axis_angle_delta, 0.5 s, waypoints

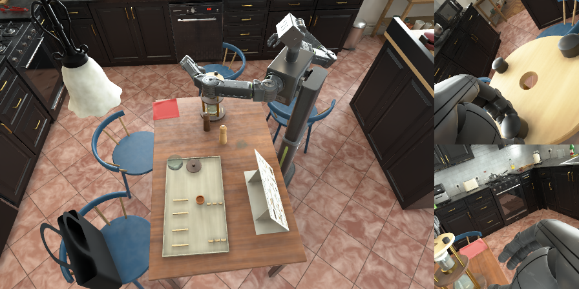R 302 -344 447, 8 86 -50, 100 -9 0, 27, tips 13 20 105, 18 59 106, 3 59 106, -11 60 102, -23 61 92. L 580 124 349, 0 0 -100, 19 98 0, 19, tips 12 -22 104, 20 -55 106, 5 -52 105, -8 -35 50, -18 -34 45. Base. Camera -268 1220 1516, 32 -49 -81, -84 -55 0

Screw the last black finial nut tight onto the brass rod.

right position: -0.1 0.1 0.0; rotation: -0.62 -0.67 0.40 0.1; thumb: 0.0 0.0 0.0; ring: 0.0 -0.1 0.0; little: 0.0 0.0 0.0
left position: -0.1 0.2 0.0; rotation: -0.07 0.19 -0.98 1.6; gripper: 0.4; thumb: 0.0 -0.2 0.0; index: 0.0 0.3 -0.1; middle: 0.0 0.1 0.0; ring: 0.0 -0.1 0.0; little: 0.0 0.0 0.0
base: 0.0 0.0 0.0
